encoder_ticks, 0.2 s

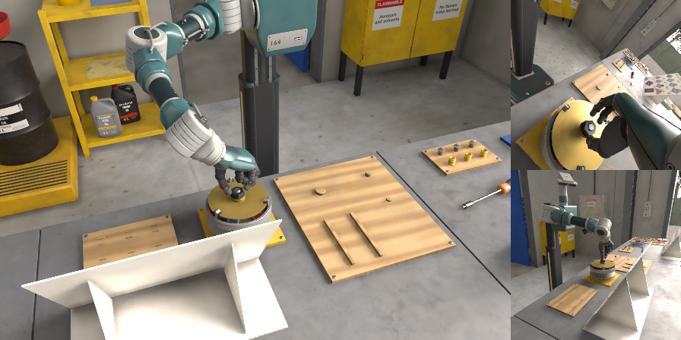R joints 96 54 -108 62 -44 85 81, 562 -315 995, 0 0 -100, -19 98 0, 32, tips 13 24 124, 26 74 126, 4 67 124, -10 41 59, -22 41 53. Torso joints 725. Base. Camera 1333 -543 1670, -74 27 -62, 36 93 -3
3143,2660,820,2752,1552,3013,2970,32,13,24,124,26,74,126,4,67,124,-10,41,59,-22,41,53,725,0,0,2048

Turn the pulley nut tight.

3188,2668,829,2768,1548,3051,3005,45,15,18,124,25,76,125,7,78,125,-10,41,63,-22,40,56,725,0,0,2047
